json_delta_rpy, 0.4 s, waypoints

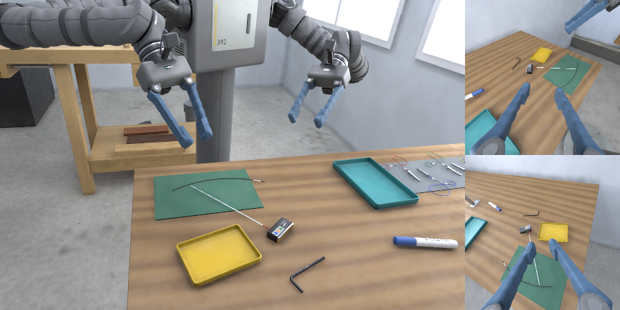R 498 -381 194, 70 10 -71, 12 -99 -1, 30. L 513 -71 172, 27 -77 -58, -96 -22 -16, 56. Camera 965 -655 476, -67 53 -51, 59 80 6

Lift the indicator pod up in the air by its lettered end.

{"right": {"position": {"x": 33.8, "y": 70.8, "z": -34.2}, "rotation": {"roll": -1.5, "pitch": 7.4, "yaw": 6.2}}, "left": {"position": {"x": 91.0, "y": -85.1, "z": -82.6}, "rotation": {"roll": -3.0, "pitch": 6.0, "yaw": 0.3}}}
